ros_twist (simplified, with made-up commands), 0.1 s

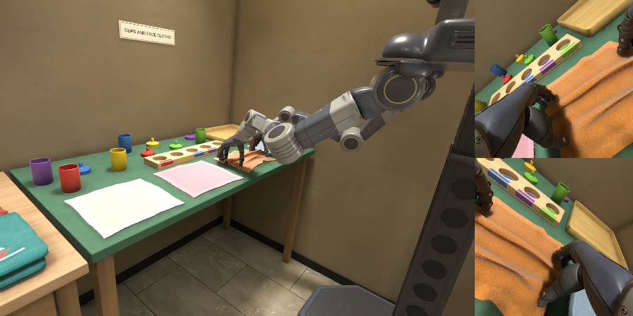R 659 -93 20, 1 4 -100, 100 0 1, 84, tips 15 -3 125, 21 95 127, 4 96 125, -12 98 122, -28 99 105. L 660 108 21, 1 -5 -100, -100 0 -1, 78, tips 16 -1 124, 21 -93 125, 5 -97 125, -13 -96 121, -28 -99 105. Base. Camera -43 961 417, 59 -74 -33, -77 -64 7

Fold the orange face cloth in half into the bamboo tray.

right_twist: {linear: {x: 0.023, y: 0.000, z: 0.000}, angular: {x: 0.00, y: 0.00, z: 0.00}}
right_gripper: {position: 0.083}
right_thumb: {thumb_x: 0.000, thumb_y: 0.000, thumb_z: 0.000}
right_index: {index_x: -0.003, index_y: 0.038, index_z: -0.014}
right_middle: {middle_x: 0.000, middle_y: -0.013, middle_z: 0.000}
right_ring: {ring_x: 0.000, ring_y: -0.020, ring_z: 0.000}
right_little: {little_x: 0.000, little_y: 0.000, little_z: 0.000}
left_twist: {linear: {x: 0.023, y: 0.001, z: 0.003}, angular: {x: 0.00, y: 0.00, z: 0.00}}
left_gripper: {position: 0.069}
left_thumb: {thumb_x: -0.010, thumb_y: -0.039, thumb_z: 0.001}
left_index: {index_x: -0.001, index_y: 0.044, index_z: 0.001}
left_middle: {middle_x: -0.010, middle_y: 0.020, middle_z: -0.004}
left_ring: {ring_x: 0.000, ring_y: 0.023, ring_z: 0.000}
left_little: {little_x: 0.000, little_y: 0.000, little_z: 0.000}
cmd_vel: {linear: {x: 0.000, y: 0.000}, angular: {z: 0.00}}
